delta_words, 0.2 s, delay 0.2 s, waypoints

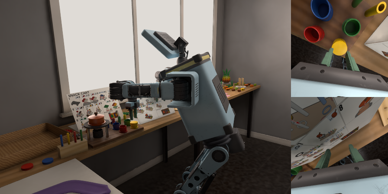R 110 438 1788, -1 100 0, 94 1 33, 58. L -105 486 1489, 2 100 0, 52 -1 86, 40. Base. Camera 584, -1 22 97, 100 4 0

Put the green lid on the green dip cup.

R right 3 away 3 tipaway 0 L left 2 up 3 near 2 B500500500
